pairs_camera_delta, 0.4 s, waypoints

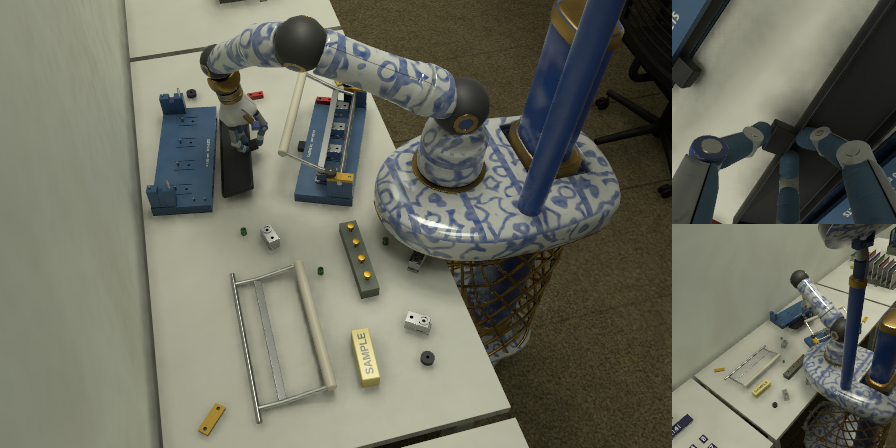R -215 -206 1572, 18 60 78, -98 21 7, 22, tips 0 -20 150, 13 13 149, -12 13 149. Base. Camera 1158, 0 -62 -78

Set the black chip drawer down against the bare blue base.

position x=-11 y=+2 z=+1 rotation rx=+0.3 ry=+1.7 rz=-1.3 grip=-16 thumb thumb_x=+0 thumb_y=+26 thumb_z=-13 index index_x=+4 index_y=-14 index_z=-2 middle middle_x=-2 middle_y=-16 middle_z=-2 | base forward=+0 left=+0 turn_left=+0.0
